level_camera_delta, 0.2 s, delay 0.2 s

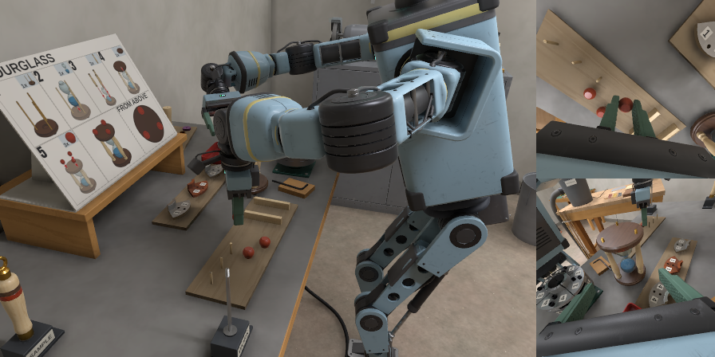R -97 427 1113, 36 47 -80, -91 0 -41, 110. L -62 491 755, -1 100 0, -16 0 99, 24. Base. Camera 559, 0 47 88, 100 -1 0

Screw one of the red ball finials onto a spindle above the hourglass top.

R500501500 L496469541501416499491 B500500500
